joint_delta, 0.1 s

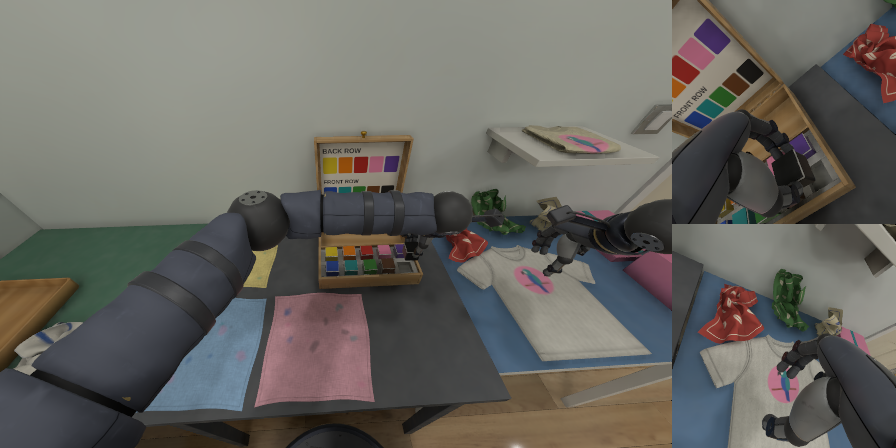R joints 118 85 -117 116 -116 66 -127, 498 -431 972, 0 0 -100, 96 -29 0, 51, tips 14 14 124, 24 80 125, 6 81 125, -9 40 66, -22 39 59. L joints 87 -9 -90 75 50 -89 90, 548 -159 934, 0 0 -100, -100 -10 0, 31, tips 15 -24 124, 24 -70 125, 6 -70 125, -10 -43 56, -22 -42 51. Torso joints 652. Base. Head 5 42. Camera 133 7 1370, 74 7 -67, 9 -100 0

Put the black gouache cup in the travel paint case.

R501500501501501502500501t500500500i500500500m500500499r500500500l500500500 L481488489469485507515485t500488497i499506499m500505498r500500500l501500500 E500500
